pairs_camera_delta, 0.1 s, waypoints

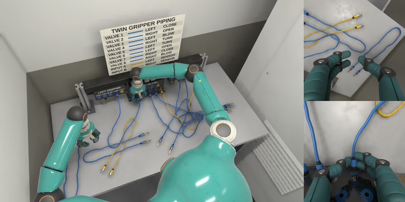R -84 -7 1327, -1 59 81, -94 26 -20, 5, tips 0 -14 145, 12 7 146, -12 10 146. L -286 188 995, -3 57 82, -69 58 -43, 15, tips 0 17 146, 12 -16 146, -12 -15 147. Base. Camera 1128, 2 -58 -82

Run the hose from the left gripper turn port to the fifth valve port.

R: position x=-5 y=-12 z=+9 rotation rx=+0.7 ry=+0.1 rz=+0.5 grip=-5 thumb thumb_x=+0 thumb_y=+26 thumb_z=-14 index index_x=+0 index_y=-20 index_z=-11 middle middle_x=+0 middle_y=-19 middle_z=-9 | L: position x=-1 y=-1 z=+2 rotation rx=-0.1 ry=-0.1 rz=-0.1 thumb thumb_x=+0 thumb_y=+0 thumb_z=+0 index index_x=+0 index_y=-1 index_z=+0 middle middle_x=+0 middle_y=+0 middle_z=+0 | base forward=+0 left=+0 turn_left=+0.0
